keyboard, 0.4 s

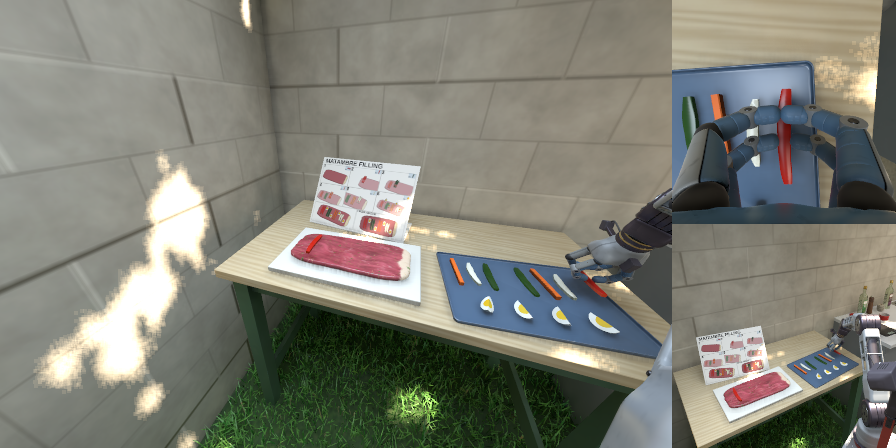R 698 413 496, 10 92 37, 96 0 -27, 0, tips 18 -10 128, 18 5 127, -18 14 131, -18 -14 131. Base. Camera 460, 0 46 89, 100 0 0

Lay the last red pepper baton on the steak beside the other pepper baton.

> a1 r4 w1
